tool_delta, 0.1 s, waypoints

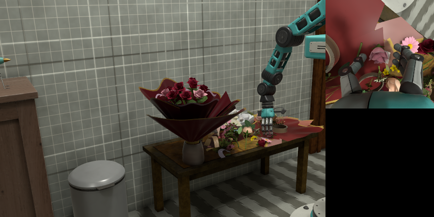R 534 573 1572, 0 96 -29, -51 -25 -82, 58, tips 0 -37 121, 19 36 123, 0 36 123, -19 35 123. Camera 604, -1 25 97, 100 6 0

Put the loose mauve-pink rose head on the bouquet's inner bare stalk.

R500500500500498500483t500510500i500490500m500490500r500490500
